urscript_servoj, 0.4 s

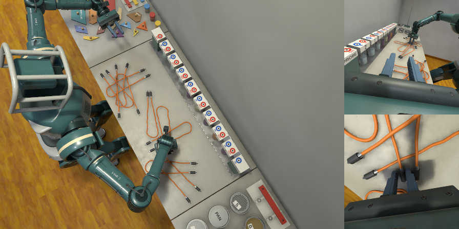R joints 97 72 -122 113 -98 67 -33, 375 -351 12, -1 -1 -100, 97 -26 -1, 20. L joints 86 80 -104 92 -2 68 -107, 431 283 210, 13 -98 -13, -99 -13 0, 30. Torso joints 328. Base. Camera 249 -540 1429, 17 23 -96, 88 -48 4
servoj([1.6888, 1.2555, -2.1280, 1.9724, -1.7159, 1.1616, -0.5723]) # right
rq_move(209) # right
servoj([1.4933, 1.3944, -1.8176, 1.6116, -0.0429, 1.1927, -1.8674]) # left
rq_move(185) # left
set_torso([0.328])
set_base([0.000, 0.000, 0.0000])

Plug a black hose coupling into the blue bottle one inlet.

servoj([1.6838, 1.2509, -2.1295, 1.9660, -1.7185, 1.1544, -0.5725]) # right
rq_move(255) # right
servoj([1.4943, 1.3944, -1.8171, 1.6122, -0.0435, 1.1925, -1.8653]) # left
set_base([0.000, 0.000, 0.0002])
